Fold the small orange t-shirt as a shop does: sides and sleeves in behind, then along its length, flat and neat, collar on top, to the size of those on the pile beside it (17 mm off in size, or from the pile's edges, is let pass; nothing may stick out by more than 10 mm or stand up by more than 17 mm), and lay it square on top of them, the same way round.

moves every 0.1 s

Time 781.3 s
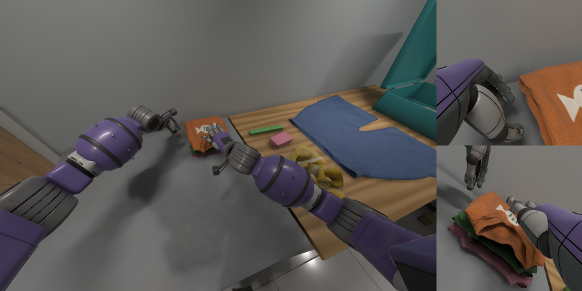C547 R500613350488592537464461585029t556604574i527643597m504654602r482645598e579589273 L456609373537591516539500408035t515478624i521428625m504428625r488428621e417566273 E489547

R505494499e507495501 L501493491501502503500t500504500m500497500r500496500
R507492498501499500500 L502490487501503505500i500498500m500498500
R509489498501499500500 L501488484502504506500t500504500i500496500m500496500r500496500
R510489498500498499500 L502487482502504507500i500498500m500497500r500498500
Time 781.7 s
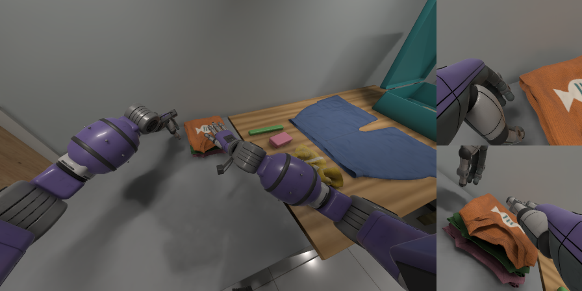C547 R503610350488592538462460584029t556604574i527643597m504654602r482645598e583587274 L456605368531593517535505406043t515482624i521424625m504424625r488423621e413566270 E489547

R511488498501498499500 L502487481502504508500t500506500i500494500m500494500r500495500
R511489498 L503488481502504508500t500502500i500498500m500498500r500498500
R511490498501499500500 L504490482502505507500t500506500i500494500m500494500r500494500
R510491498500498500500 L504491483502504506500t500502500i500498500m500498500r500498500
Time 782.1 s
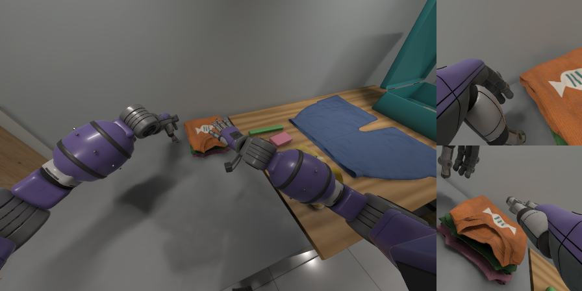C547 R508605349488591539460459582029t556604574i527643597m504654602r482645598e588584273 L456600360521596519528512405053t515487624i521419625m504419625r488419621e408565267 E489547

R510493498500498500500 L504494484503503506500t500506500i500494500m500494500r500494500
R510493498501498499500 L505496484503502506500t500502500i500498500m500498500r500498500
R511494497 L507496483503502506500t500506500i500494500m500494500r500494500e493499494
R511494497501499499500 L507496482504502506500t500502500i500498500m500498500r500498500
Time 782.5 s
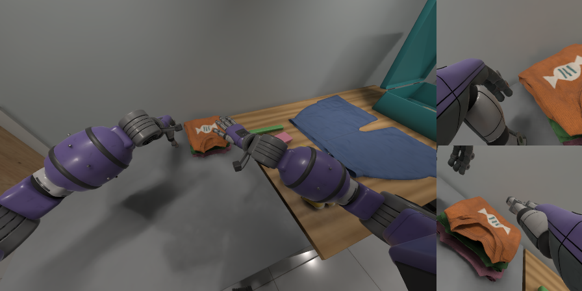C547 R512602348488591539457459581029t556604574i527643597m504654602r482645598e593580272 L459598353513597523523519405062t515492624i521414625m504414625r488414622e405565264 E489547

R512494497501498500500 L507497481504503506500t500507500i500494500m500494500r500494500
R513494497502498500500 L508498480504503506500t500502500i500498500m500498500r500498500
R513494497502498499500 L508497480504502506500t500507500i500494500m500494500r500494500
R513495496501498499500 L509497480504502506500t500502500i500498500m500498500r500498500
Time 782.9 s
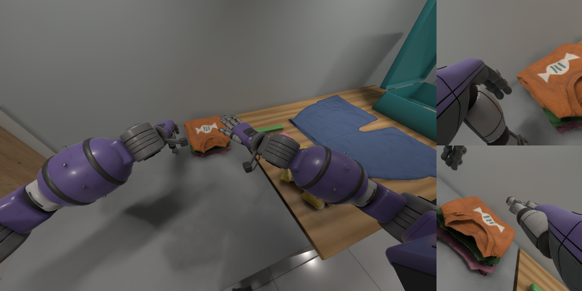C547 R517600347487590541455457578029t556604574i527643597m504654602r482645598e599576270 L461596345505596529517528405073t515497624i521409625m504409625r488409622e403567261 E489547

R513495496501498499500 L509498480504502506500t500506500i500494500m500494500r500494500
R513494496501498500500 L509498480504502507500t500503500i500497500m500497500r500497500
R513495497501498500500 L509498481504503506500t500506500i500494500m500494500r500494500e499501498
R513495497501498500500 L509498480504503506500t500503500i500498500m500497500r500497500
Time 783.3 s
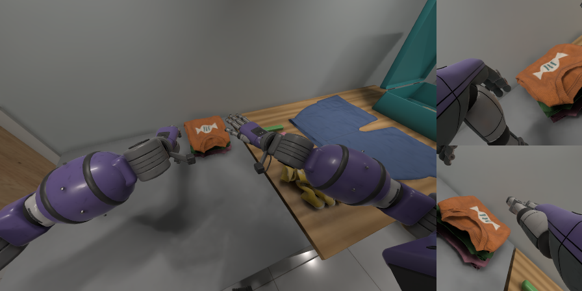C547 R522597345486590542453457577029t556604574i527643597m504654602r482645598e606571267 L465595337498594534512534407083t515502624i521404626m504404625r487404622e403569259 E489547

R512495497501498499500 L508498481503502506500t500505500i500495500m500495500r500495500
R511496496501499499500 L508499483503502505500t500503500i500497500
R510496497501499499500 L508499484503502505500t500504499i500496499m500495500r500495500
R510496497501498500500 L507499485503501505500
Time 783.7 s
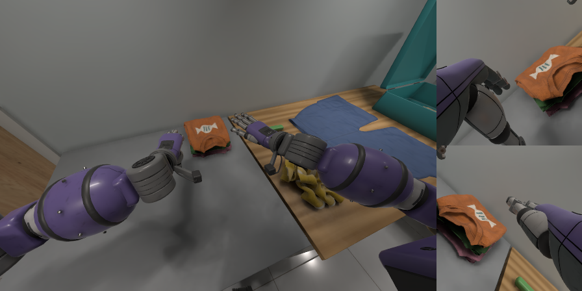C547 R528595344487589544450456575029t556604574i527643597m504654602r482645598e611566264 L468594329491591540505541409095t515508624i521398625m504398625r487398622e404570258 E489547

R509497497501498500500 L507499486503501504500t500503499i500497499m500497500r500497500
R508498497 L506499488502501504500t500502500
R507497499501499499500 L505499490502501503500t501502500i500498500m500498500r500498500e502500502
R505498499 L504499492501501502500t501500500i499500500m501500500r500500499
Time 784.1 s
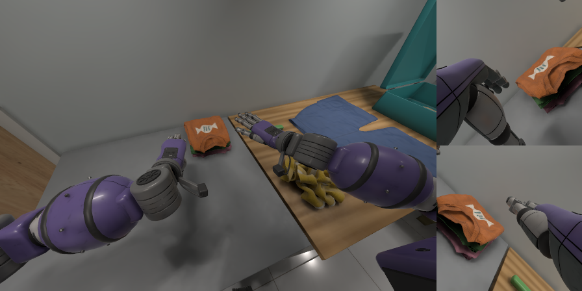C547 R531594343486588545448455573029t556604574i527643597m504654602r482645598e614561262 L471593324487589544502544410096t515511623i522395624m504395625r487394622e405572258 E489547

R504499499 L502500495501501502500t500501500i500499500m500498500r500499500
L502501497m500499500
R501500500 L501500498
hold
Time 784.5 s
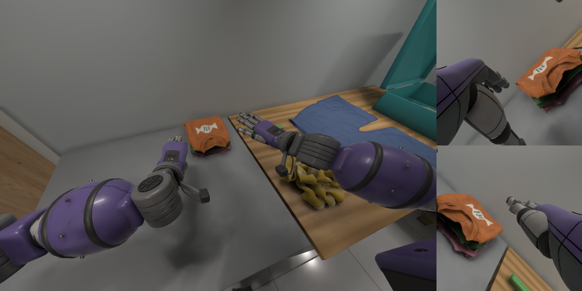C547 R532594342486588545448455572029t556604574i527643597m504654602r482645598e615560262 L471593322486588545500545411096t515512623i521395625m504394625r487393622e405572258 E489547

hold
hold
Rt503498501i499499502m500500499
Rt518481511i498491510m500494505r501498502
Rt521453530i496479519m500479516r502489510
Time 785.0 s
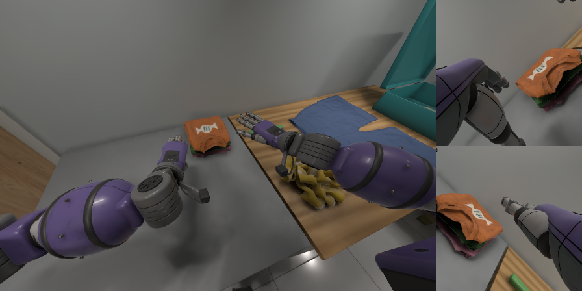C547 R532594342486588545448455573031t561600577i526641600m504651606r482644598e615560262 L471593322486588545500545411096t515512623i521395625m504394625r487393622e405572258 E489547

Rt500425543i495470521m500465518r504479517
Rt457410540i496472517m500463514r504474517
Rt445429522m500478506r503481511
Rt456463505m500489501r502484507
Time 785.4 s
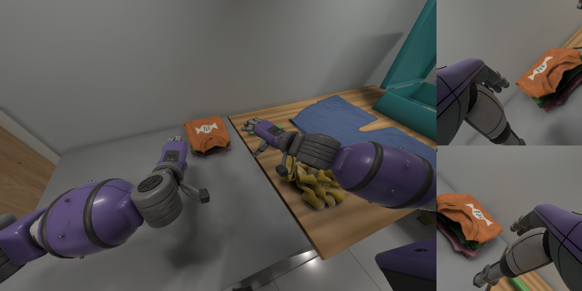C547 R532594342486588545448455573088t538506626i521609623m504611625r487617617e615560262 L471593322486588545500545411096t515512623i521395625m504394625r487393622e405572258 E489547

Rt480481497m500496500r501489504
Rt490492498
hold
hold
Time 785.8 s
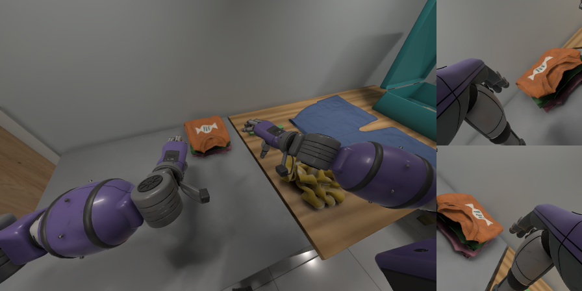C547 R532594342486588545448455573096t516488623i521605625m504607625r488607621e615560262 L471593322486588545500545411096t515512623i521395625m504394625r487393622e405572258 E489547

hold
hold
hold
hold
